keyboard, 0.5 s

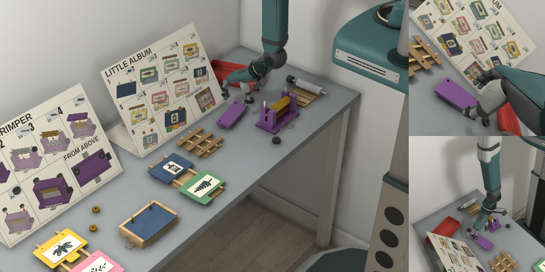R 91 1198 1779, -5 100 6, -83 -8 55, 60, tips 15 9 125, 24 84 126, 6 84 126. Base. Camera 1280, -1 61 80, 100 1 0

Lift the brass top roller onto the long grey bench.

> d80 r44 s4 i11 e6 j13 x22 thumb 0 3 -1 index 0 -3 -1 middle 0 -2 -1
